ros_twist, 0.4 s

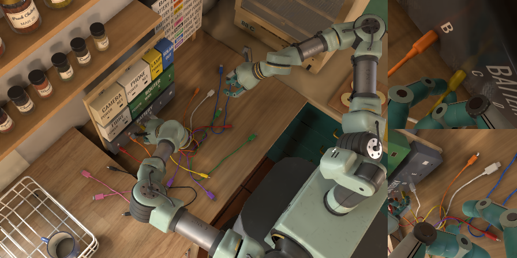R 521 -238 189, 58 28 -76, -69 -33 -64, 32, tips 0 28 102, 19 11 146, -19 11 147. L 671 37 52, 65 -5 -76, 76 -6 65, 21, tips 0 -29 103, 8 -11 146, -9 -10 146. Base. Camera 148 435 1333, 27 -36 -89, -77 -64 2

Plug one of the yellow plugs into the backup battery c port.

right_twist: {linear: {x: -0.001, y: 0.000, z: 0.001}, angular: {x: 0.00, y: 0.00, z: 0.00}}
right_gripper: {position: 0.032}
right_thumb: {thumb_x: 0.000, thumb_y: 0.000, thumb_z: 0.000}
right_index: {index_x: 0.000, index_y: 0.000, index_z: 0.000}
right_middle: {middle_x: 0.000, middle_y: 0.000, middle_z: 0.000}
left_twist: {linear: {x: -0.009, y: 0.000, z: -0.001}, angular: {x: 0.00, y: 0.00, z: 0.00}}
left_gripper: {position: 0.003}
left_thumb: {thumb_x: 0.000, thumb_y: 0.000, thumb_z: -0.001}
left_index: {index_x: 0.001, index_y: -0.003, index_z: 0.001}
left_middle: {middle_x: 0.001, middle_y: -0.004, middle_z: -0.001}
cmd_vel: {linear: {x: 0.001, y: 0.000}, angular: {z: -0.001}}
